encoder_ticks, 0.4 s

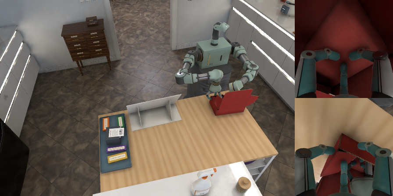R joints 95 40 -80 112 -132 122 126, 484 -177 68, 17 -1 -99, 10 99 1, 53, tips 0 -33 134, 41 24 145, -20 12 132. L joints 93 -3 -91 61 -124 110 98, 555 -70 -3, 2 0 -100, 35 94 1, 25, tips 0 22 127, 18 -9 127, -17 -10 127. Torso joints 246. Base. Camera 1558 -894 1370, -69 9 -72, 21 97 -8
3133,2501,1138,3327,541,3433,3485,53,0,-33,134,41,24,145,-20,12,132,3103,2014,1018,2746,640,3300,3168,25,0,22,127,18,-9,127,-17,-10,127,246,0,0,2048

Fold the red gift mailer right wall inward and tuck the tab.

3130,2483,1123,3252,586,3452,3430,60,0,-36,137,31,18,137,-35,20,138,3087,2011,1013,2737,639,3290,3166,38,0,28,133,23,-13,132,-23,-13,133,246,0,0,2048
